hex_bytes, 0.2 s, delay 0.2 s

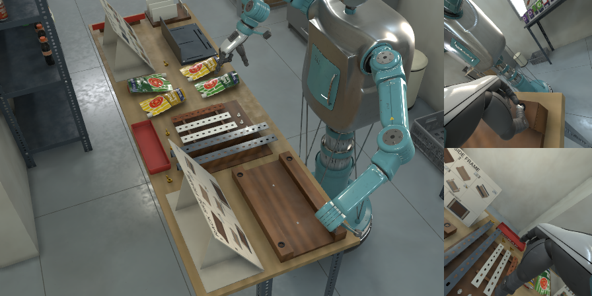R 0 1010 1440, 0 100 0, -93 0 -37, 72, tips 15 -12 123, 16 105 124, 6 44 74. L 328 1288 944, 3 100 8, -34 9 -94, 4, tips 18 -33 106, 18 -61 108, 6 -44 69. Base. Camera 2178, -2 70 71, 100 3 0

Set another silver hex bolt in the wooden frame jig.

8008008008008008004088008008008008008008008008008007FD7E1800800800F4180080F8067FA7E7801800800800800800800
